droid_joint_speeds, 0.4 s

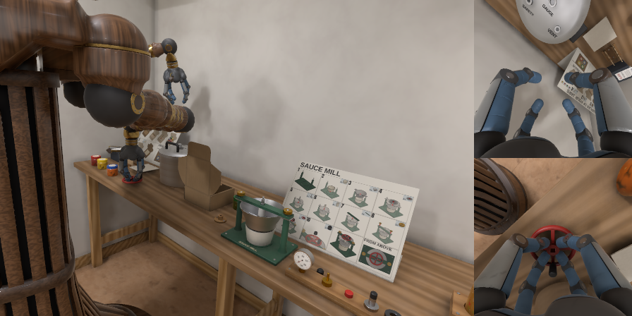R joints -39 80 -96 67 82 -80 88, 319 475 815, 0 0 -100, 94 33 0, 25, tips 0 -23 178, 23 -1 178, 0 22 178, -22 0 178. L joints 83 101 -66 110 91 -98 40, 607 547 1229, 29 17 -94, -93 -18 -32, 69, tips 0 45 179, 45 0 179, 0 -44 179, -44 0 178. Torso joints 282. Base. Camera -72 -902 1304, 60 76 -25, 80 -60 8

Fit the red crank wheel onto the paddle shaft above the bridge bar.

[0.58, 0.10, -0.04, 0.93, -0.02, -0.10, 0.52, 0.95, 0.000, 0.000, 0.000, 0.000, 0.000, 0.000, 0.000, 0.000, 0.000, 0.000, 0.000, 0.000, 0.00, 0.00, 0.00, 0.00, 0.00, 0.00, 0.00, 0.65, 0.000, 0.000, 0.000, 0.000, 0.000, 0.000, 0.000, 0.000, 0.000, 0.000, 0.000, 0.000, 0.000, 0.000, 0.000, 0.000]
